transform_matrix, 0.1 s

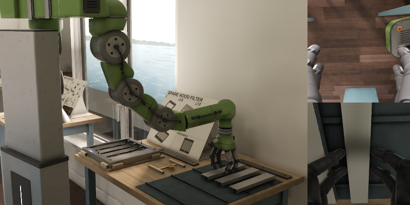R 546 -365 24, 0 0 -100, 17 99 0, 44, tips 18 -31 146, 18 30 147, -18 30 146, -18 -30 146. L 270 552 148, 0 0 -100, -23 -97 0, 126, tips 18 74 147, 18 -74 147, -18 -74 147, -18 74 147. Base. Camera -784 -1225 626, 71 68 -20, 69 -73 0
right matrix: -0.985 0.171 -0.001 0.546 0.171 0.985 0.002 -0.365 0.002 0.002 -1.000 0.024; gripper: 0.044; thumb: 0.018 -0.031 0.146; index: 0.018 0.030 0.147; middle: -0.018 0.030 0.146; ring: -0.018 -0.030 0.146
left matrix: 0.973 -0.230 0.001 0.270 -0.230 -0.973 0.001 0.552 0.001 -0.001 -1.000 0.148; gripper: 0.126; thumb: 0.018 0.074 0.147; index: 0.018 -0.074 0.147; middle: -0.018 -0.074 0.147; ring: -0.018 0.074 0.147
base: 0.000 0.000 0.000

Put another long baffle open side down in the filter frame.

right matrix: -0.985 0.171 0.002 0.546 0.171 0.985 0.002 -0.365 -0.002 0.002 -1.000 0.023; gripper: 0.037; thumb: 0.018 -0.027 0.146; index: 0.018 0.025 0.147; middle: -0.018 0.026 0.146; ring: -0.018 -0.026 0.146
left matrix: 0.973 -0.230 0.002 0.270 -0.230 -0.973 0.001 0.552 0.002 -0.001 -1.000 0.148
